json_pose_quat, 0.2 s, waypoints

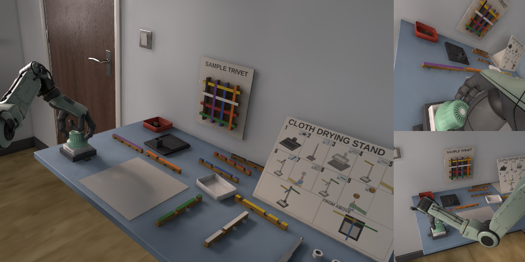R 526 276 886, -1 0 -100, 71 -71 0, 59, tips 20 17 148, 31 95 150, 8 96 150, -14 48 77. Base. Camera -64 -728 1421, 74 54 -40, 62 -78 9
{"arm": {"position": [0.526, 0.276, 0.886], "rotation": [0.001, -0.924, -0.383, 0.004], "gripper": 0.059, "thumb": [0.020, 0.017, 0.148], "index": [0.031, 0.095, 0.150], "middle": [0.008, 0.096, 0.150], "ring": [-0.014, 0.048, 0.077]}, "base": [0.000, 0.000, 0.000]}

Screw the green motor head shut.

{"arm": {"position": [0.525, 0.275, 0.887], "rotation": [0.001, -0.842, -0.540, 0.002], "gripper": 0.058, "middle": [0.008, 0.095, 0.150], "ring": [-0.014, 0.048, 0.079]}}
